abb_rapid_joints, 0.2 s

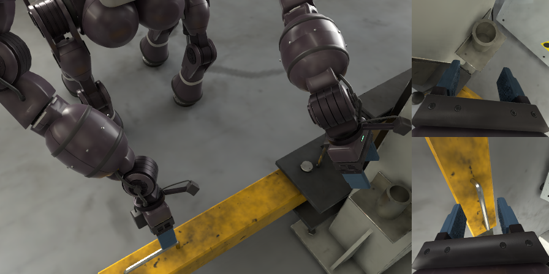R joints 68 35 -53 56 14 -35 -29, 694 -216 257, 40 0 -91, 91 -1 40, 56. L joints 77 19 -16 59 -14 -62 65, 873 179 444, 53 30 -79, 49 -87 0, 66. Torso joints 9. Camera 1057 -326 1109, -51 33 -79, 54 84 0
T_ROB_R: MoveAbsJ [67.5,34.6,-52.7,56.1,13.5,-35.2,-29.3], vmax, fine, tool0;
T_ROB_R: g_MoveTo 56.0;
T_ROB_L: MoveAbsJ [77.2,19.2,-16.2,59.1,-14.4,-62.2,65.4], vmax, fine, tool0;
T_ROB_L: g_MoveTo 66.0;
Set_torso [9.1];

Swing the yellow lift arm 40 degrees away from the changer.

T_ROB_R: MoveAbsJ [71.5,28.9,-54.0,41.4,15.1,-27.4,-32.0], vmax, fine, tool0;
T_ROB_L: MoveAbsJ [77.0,19.2,-16.2,59.4,-14.3,-62.3,65.3], vmax, fine, tool0;
